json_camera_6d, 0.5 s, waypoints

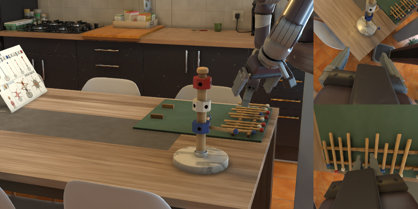R 397 -5 2136, -27 94 22, 11 -20 97, 26. L 271 -46 1355, -22 59 78, 94 -10 34, 94. Base. Camera 1445, -1 -96 -29
{"right": {"position": [0.397, -0.005, 2.136], "rotation": [-0.957, -0.284, 0.052, 0.112, -0.198, 0.974], "gripper": 0.026}, "left": {"position": [0.271, -0.046, 1.355], "rotation": [-0.279, -0.802, 0.528, 0.936, -0.104, 0.337], "gripper": 0.094}, "base": [0.000, 0.000, 0.000]}

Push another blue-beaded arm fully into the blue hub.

{"right": {"position": [0.444, -0.007, 2.192], "rotation": [-0.931, -0.279, 0.236, 0.313, -0.278, 0.908], "gripper": 0.026}, "left": {"position": [0.272, -0.046, 1.355], "rotation": [-0.279, -0.802, 0.528, 0.936, -0.104, 0.337], "gripper": 0.094}, "base": [0.000, 0.000, 0.000]}
